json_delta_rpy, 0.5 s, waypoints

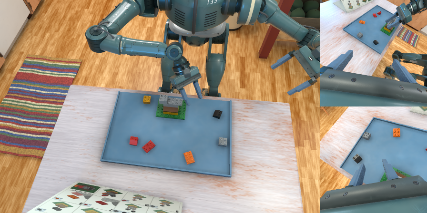R 449 38 875, 51 44 -74, 66 -75 0, 48. L 380 348 977, 33 -69 -64, -90 -44 1, 110. Base. Camera 974 49 1735, -48 -14 -87, -18 98 -6

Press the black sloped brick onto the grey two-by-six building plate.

{"right": {"position": {"x": 0.6, "y": 104.3, "z": -54.7}, "rotation": {"roll": 0.5, "pitch": 0.0, "yaw": 33.3}}, "left": {"position": {"x": -0.1, "y": 0.0, "z": -0.1}}}
